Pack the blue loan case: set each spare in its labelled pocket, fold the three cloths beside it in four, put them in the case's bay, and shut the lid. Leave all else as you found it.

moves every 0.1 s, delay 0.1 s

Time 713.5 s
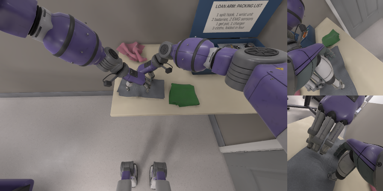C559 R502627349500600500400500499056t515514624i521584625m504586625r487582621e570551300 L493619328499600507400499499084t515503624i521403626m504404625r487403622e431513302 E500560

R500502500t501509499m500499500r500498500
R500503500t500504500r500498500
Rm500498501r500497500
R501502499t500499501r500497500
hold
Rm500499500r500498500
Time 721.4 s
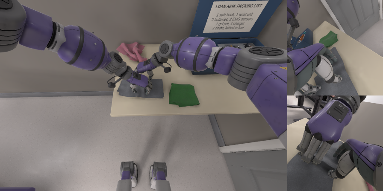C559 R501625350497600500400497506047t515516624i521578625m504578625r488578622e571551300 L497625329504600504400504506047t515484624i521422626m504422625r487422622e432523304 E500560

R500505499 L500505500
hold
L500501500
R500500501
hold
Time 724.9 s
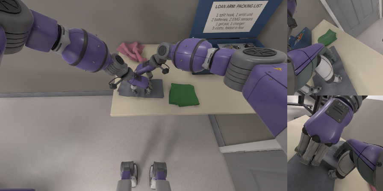C559 R500627350500600500400500506046t515516624i521578625m504577625r488578622e569552301 L498627329502600505400502506046t515483624i521422625m504422625r487422622e433524304 E500560

Li501499500
L499505501
Rt500500501
hold
R501505499t500505500i500495500m500496500r500495500 Lt500495500i500505500m500505500r500505500
Rt500505500m500495500 L499504500
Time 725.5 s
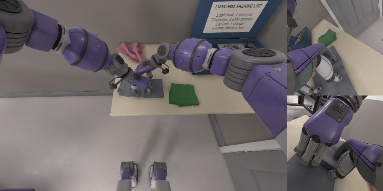C559 R500627350500600500400500506045t515517625i521577625m504577625r488578622e569552301 L498627330502600505400501506046t515483625i521422625m504422625r487422622e434524304 E500560

Rr500494500 Lm500505500r500505500
Rt500504500i500495500m500495500r500494500 L500504500t500495500i500504500m500505500r500506500
Rt500504500m500496500r500494500 Lt500495500i500504500m500505500r500506500
Rt500504500i500496500m500496500r500494500 Lt500495500i500504500m500505500r500506500
Rt500505500i500496500m500496500r500494500 Lt501495500i500504500m500505500r500506500
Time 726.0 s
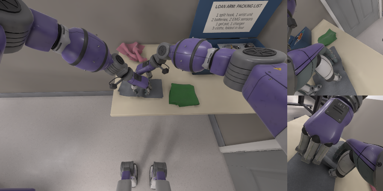C559 R500627350501600500400501506034t515521624i521571625m504570625r488569622e569552301 L498627329502600505400502506034t514479625i521428625m504431625r487431622e434524304 E500560

Rt500505500i500496500m500496500r500494500 Lt501494500i500504500m500505500r500506500
Rt500505500i500496500m500496500r500494500 Lt501494500i500504500m500505500r500506500
Rt500506500i500496500m500496500r500494500 Lt501494500i500504501m500506500r500506500
R501504499i500496500m500496500r500494499 Lt501493500i500504501m500506500r500506500
Rt500506499i500496500m500496500r500494499 Lt501493500i500505500m500506500r500506500
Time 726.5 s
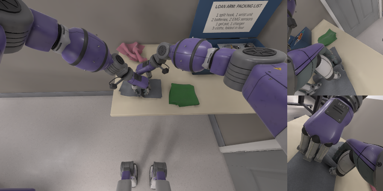C559 R500627350501600500400501507024t515526625i521566625m504564625r488559622e569551301 L498627329502600505400502506022t514473625i521434626m504438626r487440622e434524304 E500560

R500505500t500506499i500495500m500496500r500494500 Lt500493499i500507499m500506499r500506500
R500505500t500506500i500495500m500496500 Lt500493499i500507499m500506499r500506499
Ri500495500m500496500r500495500 L499504500t500494500i500505500m500506500r500506499
Rt500504500i500495500m500496500r500494500 Li500504500m500505500r500506500
Rt500506500i500495500m500495500 Lt501494500i500505500m500506500r500505500
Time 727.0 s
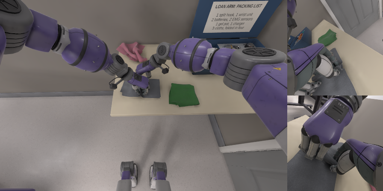C559 R500627350501600500400501506011t515532625i521560626m504558625r488551622e569552301 L498627329503600505400502506008t514466625i521441626m504445626r487449622e433524304 E500560

Rt500506500i500494500m500495500 Lt501497499i500506500m500507499
Rt500506500i500494500m500495500 Li500506500m500507499
Rt500502499i500493499m500494499 Lt501491498i500503499m501504498
Ri500492499m500494500r500499500 Lt502483495i499505497m501504497
Rm500494500 Lt503476493i499508496m501506496
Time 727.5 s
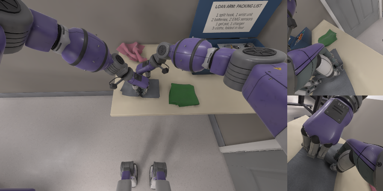C559 R500627350501600500400501506005t516534625i521554626m504553626r488547622e569551301 L498627329503600505400502506005t514467626i521445626m504449627r487452622e433524304 E500560

R502505499t499504499i499497499m500496499 Lt503476492i499510496
Rt500512497i499495498m500498498
R502505500t500519494i499491496m500497497
Rt501523492i499488495m501495497
L498504500
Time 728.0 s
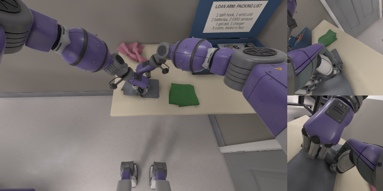C559 R500627350501600500400501506001t516535625i521552626m504551625r488547622e569551301 L498627329503600505400502507001t514462625i521445625m504448626r487452622e433524304 E500560

R501505500t501521493
hold
hold
hold
L499505500
hold
hold
L498504500
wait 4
L499505500
hold
hold
hold
L498504500
hold
hold
R500502499 L499501500
R500498499500499500500 L499498500499499501500
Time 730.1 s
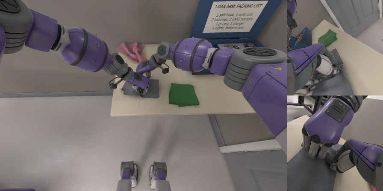C559 R500627350501600500400501506001t517536625i522552626m504551625r488547622e569551301 L498627329502600505400502507000t514462625i521445625m503448626r487452622e433524304 E500560

R500494500 L499494500
R500489500 L500490500500499501500
R500486499500499501500 L501486500500499502500
R500484500 L501485500
R500484500500498500500 L502485501500498501500
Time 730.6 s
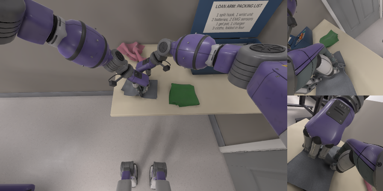C559 R500621349500600500400500505000t517536625i522552626m505551625r488547622e571548301 L498621329500600505400500505000t514461625i521445625m503447627r487452622e435517304 E500560

R500485500 L501485501
R500485500500499500500 L501485500
R500485500 L502485500499499500500
R500484501500499500500 L502484501
R500484501e502489502 L502484501500499500500
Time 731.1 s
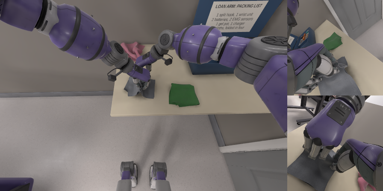C559 R500613350500600500400500503000t517537625i522552626m505551625r488547622e573544301 L499613330499600504400499503000t515461625i521445625m503447627r487452622e435510303 E500560

R500485501500499500500e502489502 L501485501
R500485500500499500500e502491502 L501485500500499500500
R500485500e503492501 L501485500
R500484501500499500500e502492501 L501484501500499500500
R500485501e501492501 L501485501
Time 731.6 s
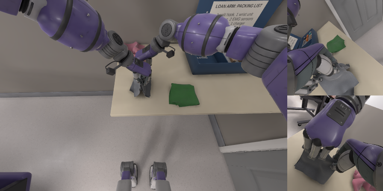C559 R500604350501600500400501501000t517537625i522552626m505551625r488547622e574539302 L499604330499600505400499501000t515461625i521445625m503447627r487453622e435502301 E500560

R500485501e501492501 L501485501
R500485501500499500500e501492501 L501485501500499500500
R500486501 L501485501
R500485501 L501485501
R500486501 L501487501
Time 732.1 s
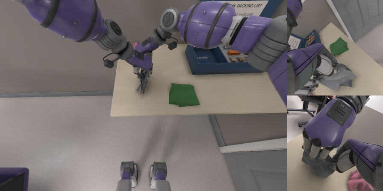C559 R500596350501600500400501500000t517537625i521552626m505551625r488547622e575535302 L500596331499600505400499500000t515461625i521445625m503447627r487453622e436496299 E500560

R500489500 L500490501e495496497
R500493500 L500493500e496498498
L500496500e498499499
Le500500500
R500500500
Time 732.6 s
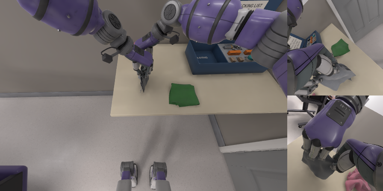C559 R500593351501600500400501500000t517537625i521552626m505551625r488547622e576533303 L500593331499600505400499500000t515461625i521445625m503447627r487453622e435494298 E500560

L500500500500499499500
R500500500500499500500
L500500500500500500500
hold
hold
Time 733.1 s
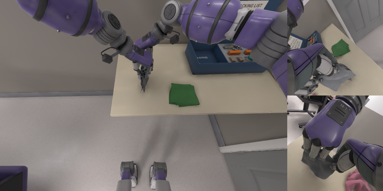C559 R500593351501600500400501499000t517537625i521552626m505551625r488547622e575533303 L500593331500600505400500499000t515461625i521445625m503447627r487453622e434494298 E500560

hold
hold
hold
hold
hold
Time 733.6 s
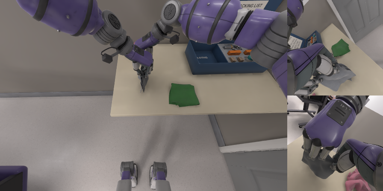C559 R500593351501600500400501499000t517537625i521552626m505551625r488547622e575533303 L500593331500600505400500499000t515461625i521445625m503447627r487453622e434494298 E500560

hold
hold
hold
hold
B501499500
B503496500
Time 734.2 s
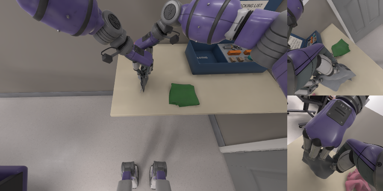C559 R500593351501600500400501499000t517537625i521552626m505551625r488547622e576533303 L500593331500600505400500499000t515461625i521445625m503447627r487453622e434494298 E500560

B506491500
B510486500
R501500501 B513481500
B516477500
B519474500
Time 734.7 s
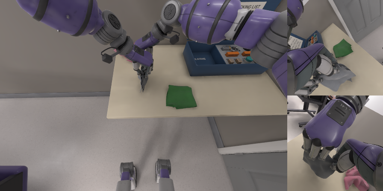C559 R500593351501600500400501499000t517537625i521552626m505551625r488547622e577533304 L500593331500600505400500499000t515461625i521445625m503447627r487453622e436494299 E500560

B521471500
B523468499
B525466499
B526464500
B527462500
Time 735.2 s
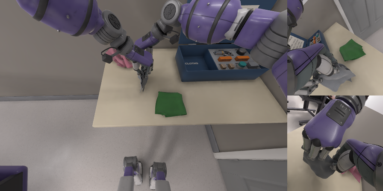C559 R500593351501600500400501499000t517537625i522552626m505551625r488547622e577533304 L500593331500600505400500499000t515461625i521445625m503447627r487453622e436494299 E500560

B527462500
B528461500
B528462500
B527463500
B525465499
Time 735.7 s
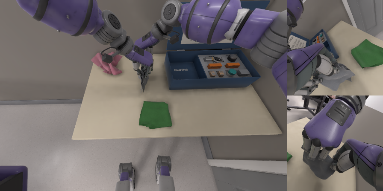C559 R500593351501600500400501499000t517537625i521552626m505551625r488547622e577533304 L500593331500600505400500499000t515461625i521445625m503447627r487453622e436494299 E500560

B524467499
B522469500
B520472500
B517476500
B515480500
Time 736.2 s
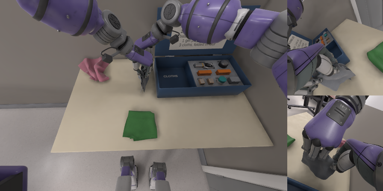C559 R500593351500600500400500499000t517537625i521552626m505551625r488547622e576533303 L500593331500600505400500499000t515461625i521445625m503447627r487453622e435494298 E500560

B512483500
B509488500
B505493500
hold
hold
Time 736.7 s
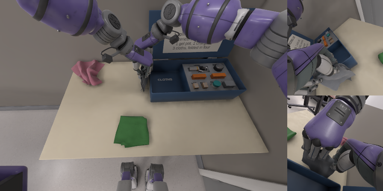C559 R500593351500600500400500499000t517537625i521552626m505551625r488547622e575533302 L500593331500600505400500499000t515461625i521445625m503447627r487453622e434494297 E500560

hold
hold
hold
hold
hold
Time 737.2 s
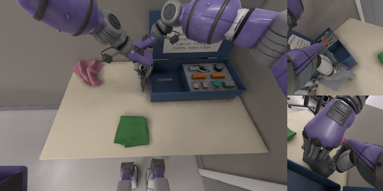C559 R500593351501600500400501499000t517537625i521552626m505551625r488547622e575533303 L500593331500600505400500499000t515461625i521445625m503447627r487453622e434494298 E500560

hold
hold
hold
hold
hold
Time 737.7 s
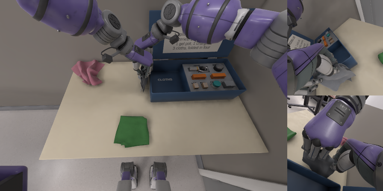C559 R500593351501600500400501499000t517537625i521552626m505551625r488547622e575533303 L500593331500600505400500499000t515461625i521445625m503447627r487453622e434494298 E500560

hold
hold
hold
hold
hold
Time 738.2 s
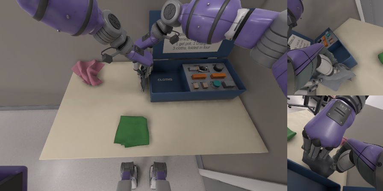C559 R500593351501600500400501499000t517537625i521552626m505551625r488547622e575533303 L500593331500600505400500499000t515461625i521445625m503447627r487453622e434494298 E500560

hold
hold
hold
hold
hold
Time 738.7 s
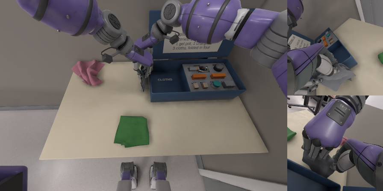C559 R500593351501600500400501499000t517537625i521552626m505551625r488547622e575533303 L500593331500600505400500499000t515461625i521445625m503447627r487453622e434494298 E500560

hold
hold
R503501501 L503501501
R506501501 L507501501
R510502502 L511502501
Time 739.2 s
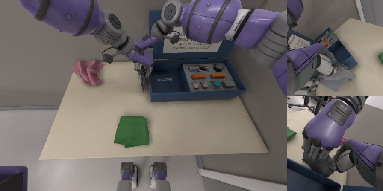C559 R501593351501600500400501499000t517537625i521552626m505551625r488547622e576533302 L501593331500600505400500499000t515461625i521445625m503447627r487453622e435494298 E500560

R513503502 L513503502
R515504502 L515504502
R516504502 L516504502
R516505502 L516505502e510508505
R516505502 L516505502e507510505
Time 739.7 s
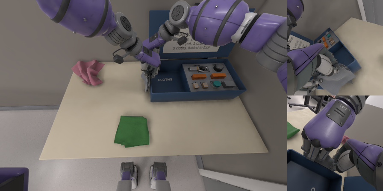C559 R509595352500600500400500499000t517537625i521552626m505551625r488547622e580535300 L509595332500600505400500499000t515461625i521445625m503447627r487453622e442497300 E500560

R515505502 L515505501e508510505
R516505501 L516505501e508509504
R516506500499500500500 L516506499e507510504
R516506500 L516506500e508510504
R516506500 L516506500e509510504
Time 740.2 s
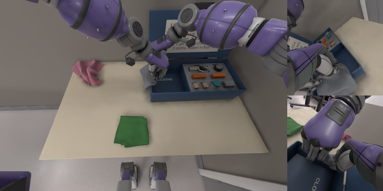C559 R518598353500600500400500499000t517537625i521552626m505551625r488547622e584537298 L518598333500600505400500499000t515461625i521445625m503447627r487453622e446502303 E500560

R515507500 L515507500e513507503
R515507500 L515507500e514505502
R516507500 L516507500e514506502
R516509500 L516508500
R515508500 L515508500
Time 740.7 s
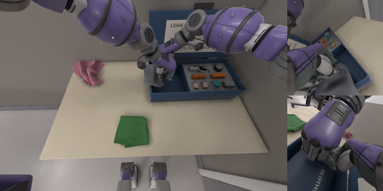C559 R526602353500600500400500499000t517537625i521552626m505551625r488547622e588539296 L526602333500600505400500499000t515461625i521445625m503447627r487453622e453507304 E500560

R515508500 L515508500
R515508500 L515508500
R514509500 L514509499
R514509500 L514510500
R513510500 L513510500e508512501
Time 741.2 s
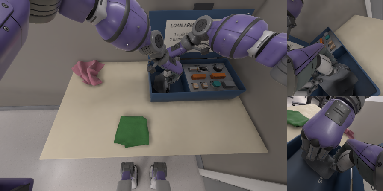C559 R534607353500600500400500499000t517537625i521552626m505551625r488547622e591541294 L534607333500600505400500499000t515461625i521445625m503447627r487453622e461511305 E500560

R512511500e504503496 L512511500e506515501
R511512500e502503498 L511512500e505516501
R510512501e501504498 L510512500e505516500
R509514500500500500500e500506498 L508514499e504517501
R507512500 L507513501e504515500
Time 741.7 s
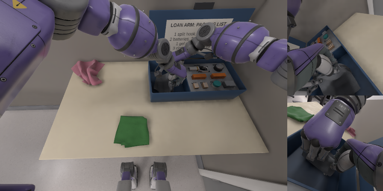C559 R539613353500600500400500499000t517537625i522552626m505551625r488547622e592544292 L539613333500600505400500499000t515461625i521445625m503447627r487453622e464519306 E500560

R505511500 L505511500e503513500
R504509500 L504508500e501510500
L502504500
hold
hold
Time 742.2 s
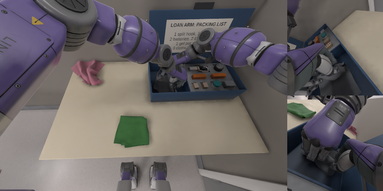C559 R541616353500600500400500499000t517537625i522552626m505551625r488547622e591545292 L541616333500600505400500499000t515461625i521445625m503447627r487453622e465524306 E500560

hold
R499497500 L499496500
R498493500 L499492500
R498487500 L498488501e492493500
R497484500 L496485500e489493501
R495483500 L495483500e488489500
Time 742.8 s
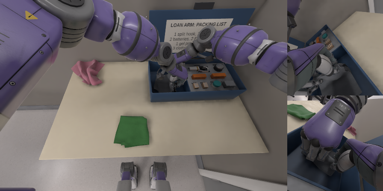C559 R540612353500600500400500499000t517537625i521552626m505551625r488547622e592543292 L541613333500600505400500499000t515461625i521445625m503447627r487453622e462521306 E500560

R494483500 L494483500e490488500
R494482500 L493482500e490487500
R493483500 L493483500
R491482500 L492482500
R490482500 L491482500
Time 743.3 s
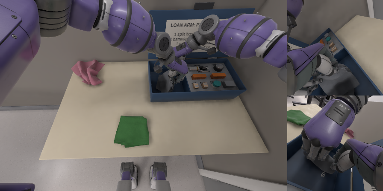C559 R537603353500600500400500499000t517537625i522552626m505551625r488547622e593539293 L537603333500600505400500499000t515461625i521445625m503447627r487453622e457514306 E500560

R489481500 L489481500
R488482500 L488482500
R487484500 L487484500
R486486500 L486486500
R486491500 L485491500
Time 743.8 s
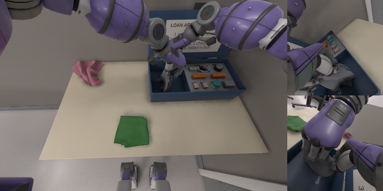C559 R531594353500600500400500499000t517537625i522552626m505551625r488547622e592535294 L531594333500600505400500499000t515461625i521445625m503447627r487453622e450507304 E500560

R485495500e493495505 L485495500500500500500
R484497500e492495506 L484497501
R483498500 L483498500
R482499500 L482499499
R481499500 L482499500
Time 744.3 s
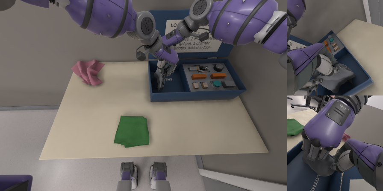C559 R522592352500600500400500499000t517537625i521552626m505551625r488547622e587533297 L522592333500600505400500499000t515461625i521445625m503447627r487453622e442505303 E500560

R482499500 L481500500
R482500500 L482500500
R486500500 L485500500
R489500500 L489500500
R495500500 L495500500
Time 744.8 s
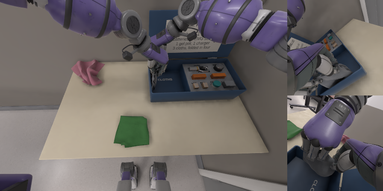C559 R513591352500600500400500499000t517537625i522552626m505551625r488547622e583534300 L513591332500600505400500499000t515461625i521445625m503447627r487453622e435504301 E500560

R498500500
L500500500
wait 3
R500503500 L500503500
R500507500 L500506500
R501510500 L501510500
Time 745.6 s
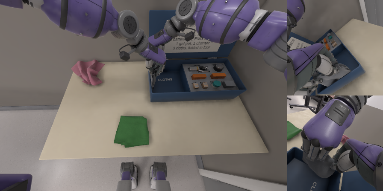C559 R512592352500600500400500499000t517537625i522552626m505551625r488547622e582534300 L513592333500600505400500499000t515461625i521445625m503447627r487453622e434505302 E500560

R502512500e500503499 L502512500
R503513500e500503499 L502513500
R503512500 L503512500
R505511500 L506512500
R508509500 L508509500
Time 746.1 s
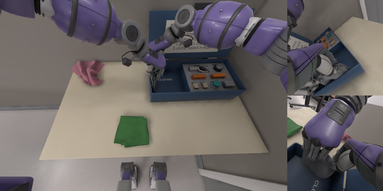C559 R514599352500600500400500499000t517537625i521552626m505551625r488547622e582537299 L514599333500600505400500499000t515461625i521445625m503447627r487453622e437510303 E500560

R512508501 L511508500
R513507500 L513508500
R513507500 L514508500e509510503
R513508500 L513507500e508511503
R512508500 L512508500e510510503
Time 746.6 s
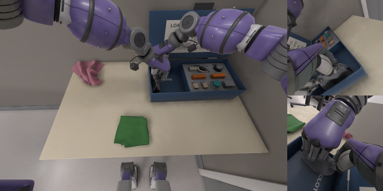C559 R520603353500600500400500499000t517537625i522552626m505551625r488547622e585540297 L520603333500600505400500499000t515461625i521445625m503447627r487453622e442514305 E500560

R512509500 L512508500
R512509500 L512509499
R512509500 L511509500
R511508500 L511509500
R511509500 L511509500
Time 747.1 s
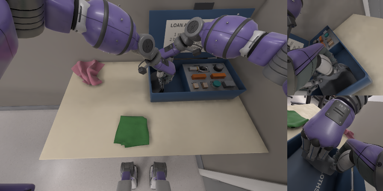C559 R526607353500600500400500499000t517537625i522552626m505551625r488547622e587542296 L526608333500600505400500499000t515461625i521445625m503447627r487453622e448518306 E500560

R511509500500500499500 L511508500500500499500
R511509500 L511509500
R511508500500500499500 L511509500500500498500
R511509500500500499500 L511509500
R511509500500500498500e502500499 L510509500
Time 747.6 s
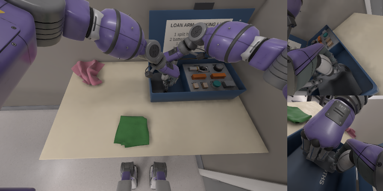C559 R532612353501600500400501499000t517537625i522552626m505551625r488547622e589544294 L532612333502600505400502499000t515461625i521445625m503447627r487453622e453524307 E500560

R511509500e501499499 L510509500500500499500
R511508500500500499500 L511509500500500498500
R511509500500500499500 L511509500
R511509500500500498500 L511509500500500498500
R511509500500500498500 L511508500
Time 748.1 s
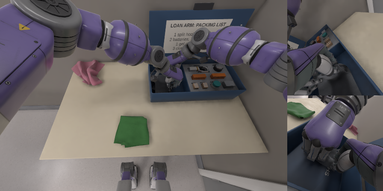C559 R538617353504600500400504499000t517537625i522552626m505551625r488547622e589545293 L538617333504600505400504500000t515461625i521445625m503447627r487453622e457530306 E500560

R511509500500500498500 L511509500501500498500
R511509500500500498500 L511509500
R510509500500500498500 L510509500500500498500
R509508500500500498500 L509508500e503515498
R507506500 L507506500500499498500e501514498
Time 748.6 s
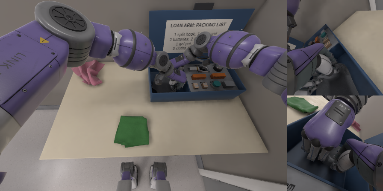C559 R544622353507600500400507499000t517537625i521552626m505551625r488547622e590547293 L544622333507600505400507499000t515461625i521445625m503447627r487453622e461537305 E500560

R506504500500500499500 L505505500e501510498
R503502501
L501502499
hold
hold
